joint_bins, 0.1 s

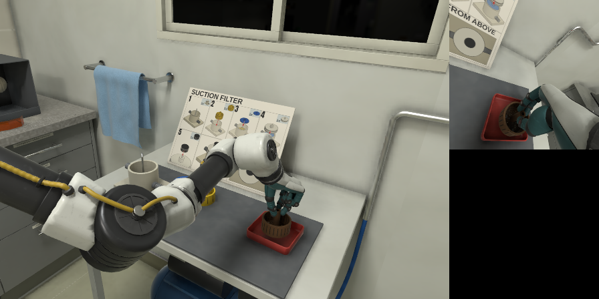R joints 13 53 72 32 -60 34, 446 -662 96, 0 1 -100, 73 -68 -1, 7, tips 15 36 124, 24 58 125, 6 58 125, -10 43 56, -22 41 51. Torso joints 456. Base. Camera -234 -650 568, 89 17 -42, 20 -98 4

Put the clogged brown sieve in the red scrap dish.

128 126 125 126 131 127 0 128 128 128 128 128 128 128 128 128 128 128 128 128 128 128 128 128 128 128
